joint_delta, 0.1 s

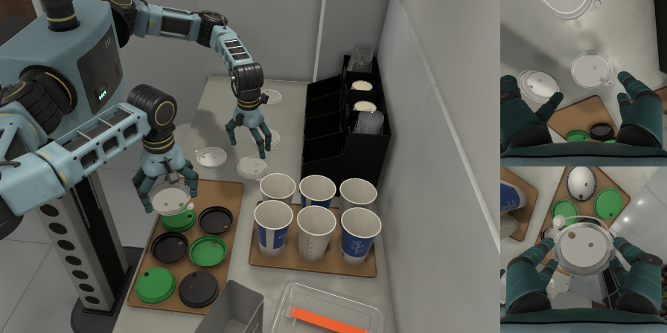R joints 112 78 -102 137 -81 93 25, 335 -254 219, 1 0 -100, -83 -56 0, 81, tips 18 -48 131, 19 49 131, -19 49 131, -19 -49 131. L joints 70 33 -80 100 -107 91 37, 457 99 89, 0 0 -100, 88 -48 0, 112, tips 19 55 131, 19 -92 115, -19 -40 131, -19 63 131. Torso joints 806. Base. Camera 591 -845 855, -10 74 -67, 99 13 0

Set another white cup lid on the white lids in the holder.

R500500500500500500500485t500506500i501490500m500489501r501510500 L468497484472471460513500t500500500i500500500m500500500r500501501 B500500500
